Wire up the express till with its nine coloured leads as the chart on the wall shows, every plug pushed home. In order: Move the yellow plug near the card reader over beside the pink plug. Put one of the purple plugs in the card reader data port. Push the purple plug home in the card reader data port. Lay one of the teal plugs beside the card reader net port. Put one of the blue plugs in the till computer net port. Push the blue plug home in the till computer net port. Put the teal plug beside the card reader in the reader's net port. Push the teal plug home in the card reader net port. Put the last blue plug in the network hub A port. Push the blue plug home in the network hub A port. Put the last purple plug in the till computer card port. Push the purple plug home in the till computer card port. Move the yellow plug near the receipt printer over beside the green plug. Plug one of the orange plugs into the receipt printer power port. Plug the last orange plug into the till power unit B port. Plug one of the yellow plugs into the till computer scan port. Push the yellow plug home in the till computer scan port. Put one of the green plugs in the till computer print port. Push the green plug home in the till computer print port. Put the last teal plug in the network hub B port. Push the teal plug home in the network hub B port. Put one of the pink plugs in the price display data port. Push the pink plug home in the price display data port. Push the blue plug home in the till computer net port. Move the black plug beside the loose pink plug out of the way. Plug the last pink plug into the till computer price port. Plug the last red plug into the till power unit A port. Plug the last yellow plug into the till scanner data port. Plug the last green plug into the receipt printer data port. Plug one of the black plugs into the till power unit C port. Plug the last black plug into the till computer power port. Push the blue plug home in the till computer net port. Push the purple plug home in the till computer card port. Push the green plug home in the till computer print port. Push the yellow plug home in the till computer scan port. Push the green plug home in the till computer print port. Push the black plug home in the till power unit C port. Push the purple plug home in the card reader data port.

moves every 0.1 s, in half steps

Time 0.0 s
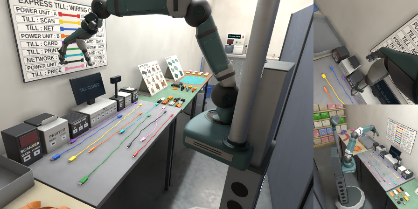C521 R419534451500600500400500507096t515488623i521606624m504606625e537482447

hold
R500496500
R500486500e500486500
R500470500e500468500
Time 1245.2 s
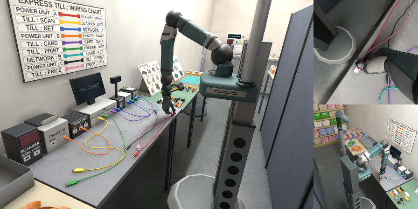C521 R530630559535579550463560429000t551553613i521547620m505537570e524483553

hold
hold
hold
R500502500t495498502i499498500
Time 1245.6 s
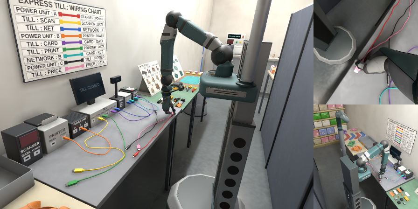C521 R530630559535579550463560429000t551553613i521547619m505537570e524483553

R500504500t496497502
R500506500i500499500
R500508500t497497502
R500508500500500500500
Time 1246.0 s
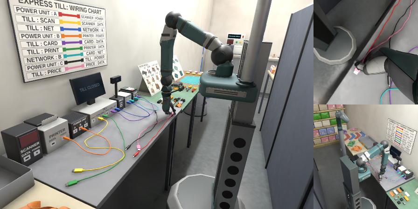C521 R530631559535579550463560429000t551548615i520542618m505537570e524484553

Rt497500501i500503501
Rt497501500
hold
hold
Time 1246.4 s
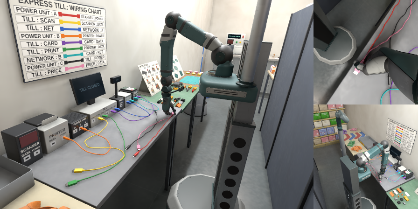C521 R530631559535579550463560429000t551548614i520543618m505537570e523485553

hold
R500506500
R500508500
hold
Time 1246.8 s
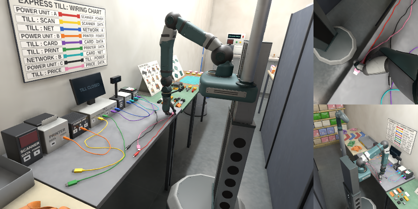C521 R530632559535579549463560429000t552547614i520543618m505537570e523485553

R499506502
hold
hold
hold
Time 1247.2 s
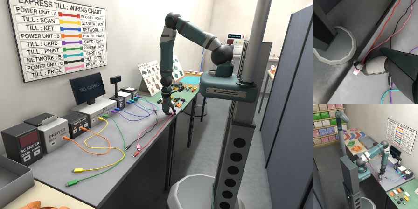C521 R530632559535579549463560429000t552547614i520543618m505537570e523485553

R500498502
R500492502
R500492500
hold
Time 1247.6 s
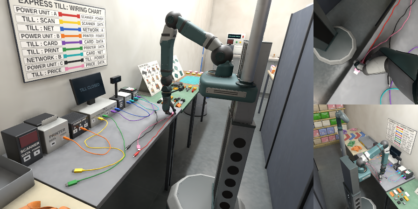C521 R530631559535579550463560429000t551548614i520546619m505537570e524484553

hold
hold
R500490502
R500482500
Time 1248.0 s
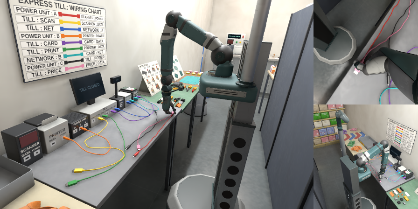C521 R530629559535579550463560429000t551548614i520546619m505537570e524483553

R500486500
hold
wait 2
Rt496501501
hold
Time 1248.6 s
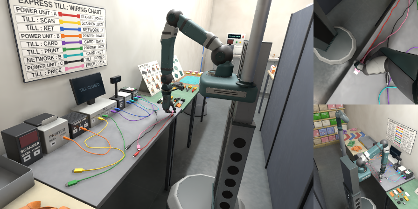C521 R530628559535579550463560429000t551548614i520546619m505537570e525481552

hold
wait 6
R484488502500494502500
R464476505501488506500
R451468508502482508500
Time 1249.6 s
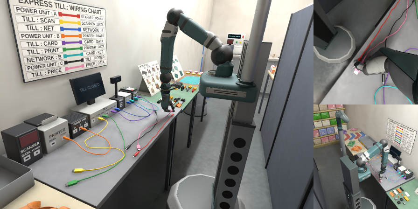C521 R526626560531580552465560428000t551548614i520546619m505537570e526479551

R442464508502478508500
R438466507501472506500
R437468505501466504500
R435472506500460502500
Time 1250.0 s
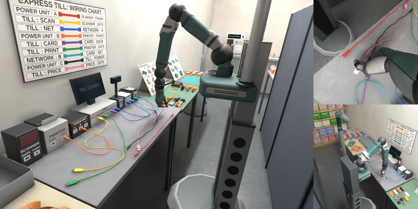C521 R513619561517580558478560423000t551548614i520546619m505537570e528474546

R435474504500456500500
R434478500500454500500
R435482498500452500500
R438488493500452500500
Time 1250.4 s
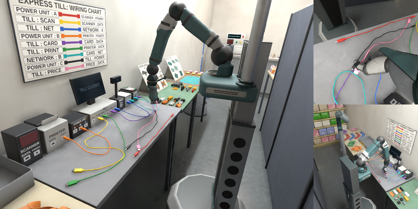C521 R498614562496580560505560420000t551548614i520546619m505537570e527473542

R441494488500452502500
R443500485500452502500
R445502485500452500500
R443502485500452500500
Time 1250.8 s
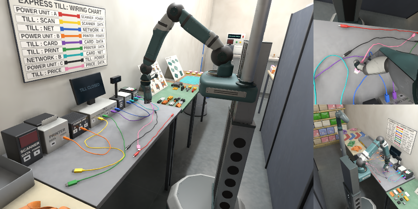C521 R485613559475580555533560427000t551548614i520546619m505537570e524475539

R441504486500452500500
R438508491500454500500
R433512494500456502500
R432514499500458502500
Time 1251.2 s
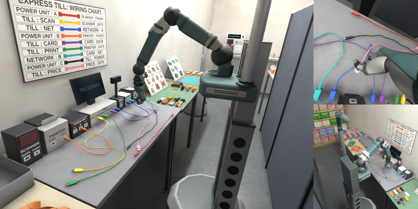C521 R472614557460580545553560441000t551548614i520546619m505537570e520481537

R433516502500462502500
R436516508500474502500
R439518511500484502500
R450522513500490502500
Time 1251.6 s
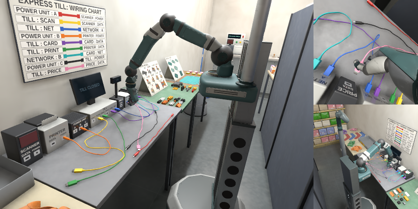C521 R456618557449579533566561456000t551548614i520546619m505537570e515490537

R460528512500494502500
R472532511
R482530509
R491518504500500502500
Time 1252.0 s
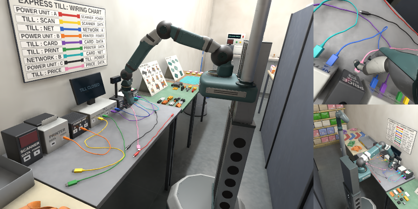C521 R450624559448579532567561458000t551549614i520546619m505537570e511499538

hold
hold
hold
hold
hold
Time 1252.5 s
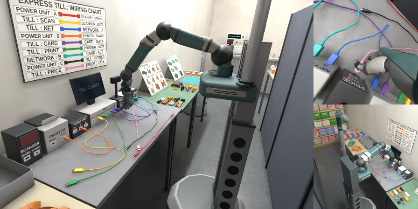C521 R449626560447579532566562458000t551549614i520546619m505537570e511499539

hold
R500500500500498498500t491501502
hold
R500500500500500500500
hold
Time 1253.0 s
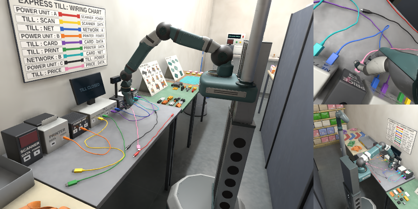C521 R449626560448579532567561458000t549548615i520547620m505537570e511499539

hold
hold
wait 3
R495496503500504502500
R489494507501508504500
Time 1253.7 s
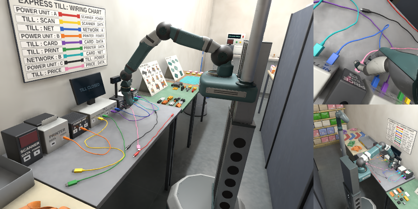C521 R448625560447578533566562457000t549548615i520547620m505537570e511499539

R489494507
R493498504
R497500503
R499500502
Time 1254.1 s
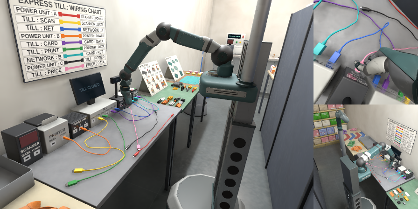C521 R447625561447578534564563456000t549548615i520547620m505537570e511500539

R496500501
hold
hold
R497502503
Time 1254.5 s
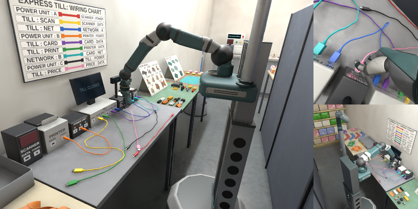C521 R446625561447578534564563456000t549549614i520547620m505537570e511500539

hold
R497500503
R497498503
hold
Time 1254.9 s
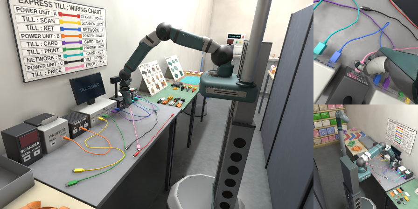C521 R446625561447578534564563456000t549549614i520548620m505537570e511500539

R496500501
R494500501
hold
hold
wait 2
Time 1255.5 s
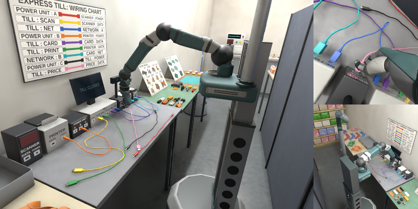C521 R446625561448578534564563456000t549550614i520548620m505537570e511500539

R495502503
hold
R495500505
hold
